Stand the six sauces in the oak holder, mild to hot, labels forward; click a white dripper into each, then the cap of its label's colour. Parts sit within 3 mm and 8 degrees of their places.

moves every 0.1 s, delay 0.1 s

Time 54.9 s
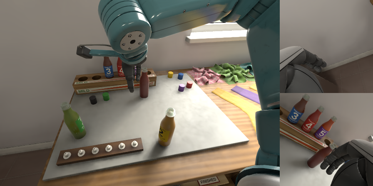C539 R495558332501600505516495599043t515518624i524575625m506576625e561502321 L379532225500600500558500419096t515512623i521394624m504394625e387535154 E464539

B460519447
B470514461
B484507478
hold
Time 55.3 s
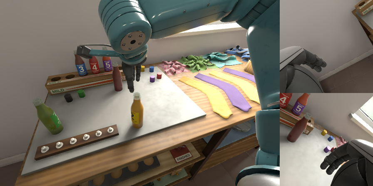C539 R494558332500600506516494599043t515518624i524575625m506576625e560502322 L379532225500600500558500419096t515512623i521394624m504394625e386535155 E464539

hold
hold
hold
hold
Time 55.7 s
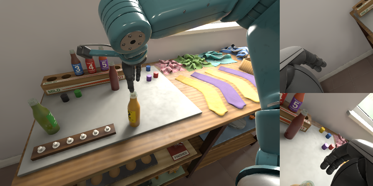C539 R495558332501600505516494599043t515518624i524575625m506576625e561502321 L379532225500600500558500419096t515512623i521394624m504394625e387535154 E464539

hold
R499501500
R499502499
R499505499
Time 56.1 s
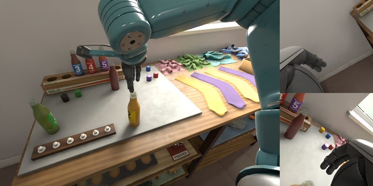C539 R494558332501600506516494599043t515518624i524575625m506576625e561502321 L379532225500600500558500419096t515512623i521394624m504394625e386535154 E464539

R499508500
R499506500
hold
hold
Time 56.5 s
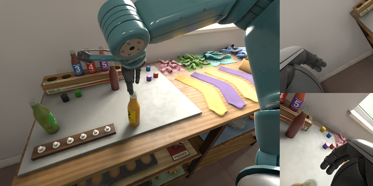C539 R494560331501600506516494599043t515518624i524575625m506576625e560503322 L379532225500600500558500419096t515512623i521394624m504394625e386535154 E464539

hold
R500506500499500500500
R499514500
R499523500
R500529500
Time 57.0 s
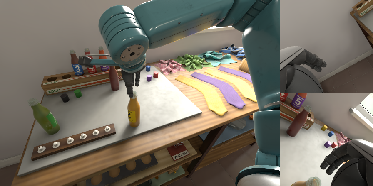C539 R494564331501600505516495599043t515518624i524575625m506576625e559503322 L379532225500600500558500419096t515512623i521394624m504394625e386535154 E464539

R500526500e496512508
R500519500
R500509500
hold
